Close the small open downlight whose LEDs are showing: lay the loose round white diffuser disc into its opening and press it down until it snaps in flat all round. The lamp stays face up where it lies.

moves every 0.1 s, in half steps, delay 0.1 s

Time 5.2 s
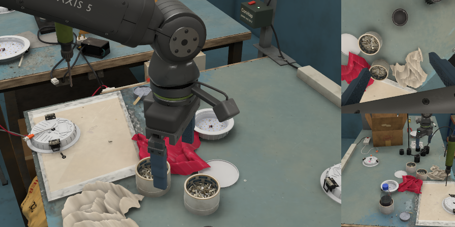C536 R497618379500600500461500408110

hold
R506504510500494500500
R517510528500482500500
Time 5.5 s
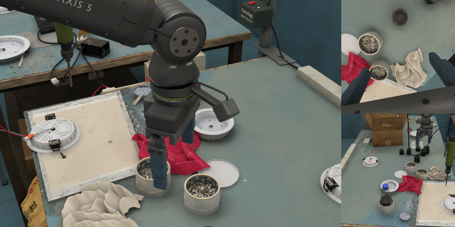C536 R497618379500600500462500408110

R530518549500474500500
R538524565500472500500
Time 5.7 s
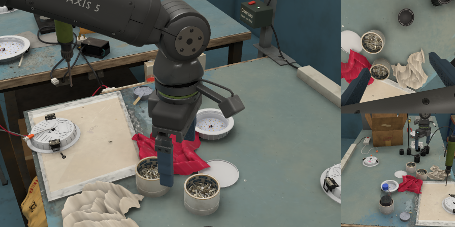C536 R501620385500600500472500404110

R545528575500474500500
R547530581500474500500
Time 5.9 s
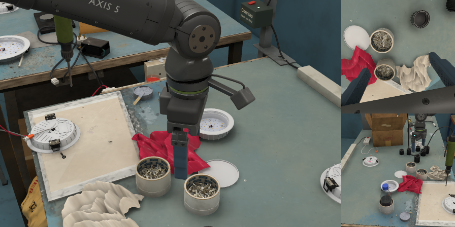C536 R505623393500600500481500402110

R551536585500474500500
R551542585501474499500
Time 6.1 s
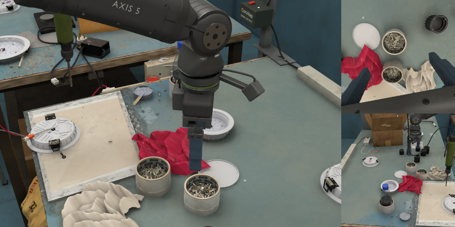C536 R509626400500600499489499401110

R546546577501474499500
R545556575501472499500
